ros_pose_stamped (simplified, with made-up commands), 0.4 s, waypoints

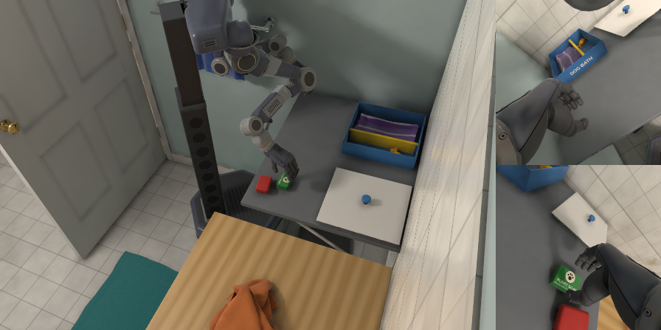R 166 -418 65, -1 -9 -100, 80 -60 5, 52, tips 15 14 125, 21 81 126, 4 80 125, -12 81 121, -28 83 109. L 366 -38 123, 0 -9 -100, -73 68 -7, 26, tips 15 -26 124, 21 -68 125, 4 -68 125, -13 -68 122, -27 -70 109. Base. Camera -143 -1449 1275, 11 67 -73, 97 -24 -7
right_pose: {position: {x: 0.1661, y: -0.4181, z: 0.0651}, orientation: {x: 0.893, y: 0.447, z: -0.023, w: 0.038}}
right_gripper: {position: 0.0519}
right_thumb: {thumb_x: 0.0152, thumb_y: 0.0136, thumb_z: 0.1245}
right_index: {index_x: 0.0209, index_y: 0.0805, index_z: 0.1258}
right_middle: {middle_x: 0.0036, middle_y: 0.0805, middle_z: 0.1253}
right_ring: {ring_x: -0.0122, ring_y: 0.0808, ring_z: 0.1214}
right_little: {little_x: -0.0278, little_y: 0.0835, little_z: 0.1094}
left_pose: {position: {x: 0.3655, y: -0.0381, z: 0.1227}, orientation: {x: 0.400, y: -0.915, z: 0.044, w: 0.018}}
left_gripper: {position: 0.0264}
left_thumb: {thumb_x: 0.0149, thumb_y: -0.0261, thumb_z: 0.1245}
left_index: {index_x: 0.0208, index_y: -0.0675, index_z: 0.1253}
left_middle: {middle_x: 0.0037, middle_y: -0.0676, middle_z: 0.1252}
left_ring: {ring_x: -0.0128, ring_y: -0.0682, ring_z: 0.1218}
left_little: {little_x: -0.0271, little_y: -0.0700, little_z: 0.1089}
base: {forward: 0.0000, left: 0.0000, turn_left: 0.000}

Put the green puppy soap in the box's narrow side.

right_pose: {position: {x: 0.1678, y: -0.4188, z: 0.0278}, orientation: {x: 0.895, y: 0.443, z: -0.027, w: 0.039}}
right_gripper: {position: 0.0616}
right_thumb: {thumb_x: 0.0153, thumb_y: 0.0081, thumb_z: 0.1245}
right_index: {index_x: 0.0209, index_y: 0.0852, index_z: 0.1257}
right_middle: {middle_x: 0.0036, middle_y: 0.0852, middle_z: 0.1253}
right_ring: {ring_x: -0.0121, ring_y: 0.0856, ring_z: 0.1214}
right_little: {little_x: -0.0277, little_y: 0.0877, little_z: 0.1093}
left_pose: {position: {x: 0.3655, y: -0.0383, z: 0.1229}, orientation: {x: 0.400, y: -0.915, z: 0.044, w: 0.018}}
left_gripper: {position: 0.0259}
left_thumb: {thumb_x: 0.0155, thumb_y: -0.0264, thumb_z: 0.1241}
left_index: {index_x: 0.0205, index_y: -0.0675, index_z: 0.1260}
left_middle: {middle_x: 0.0037, middle_y: -0.0677, middle_z: 0.1252}
left_ring: {ring_x: -0.0128, ring_y: -0.0683, ring_z: 0.1218}
base: {forward: 0.0000, left: -0.0001, turn_left: 0.000}
